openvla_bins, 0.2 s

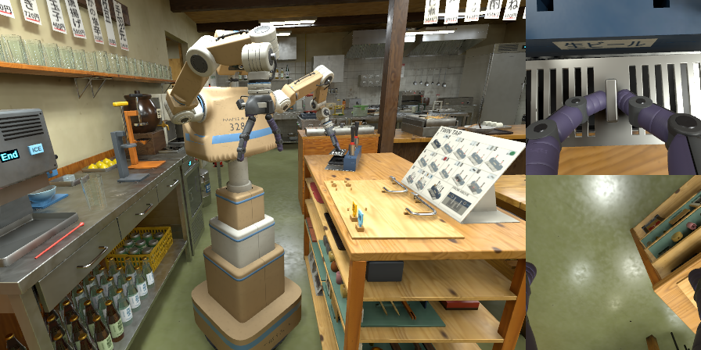R -3 -66 731, 4 95 30, 73 -23 65, 126, tips 0 -74 146, 0 74 147. L 466 -161 1651, 42 91 8, -40 26 -88, 4, tips 0 9 146, 0 -11 146. Base. Camera 1296, -4 -95 -30

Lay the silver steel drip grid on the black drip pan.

128 128 128 128 128 128 255 128 128 128 128 128 128 129 143 133 128 127 130 0 128 128 128 128 128 128 128 128 128
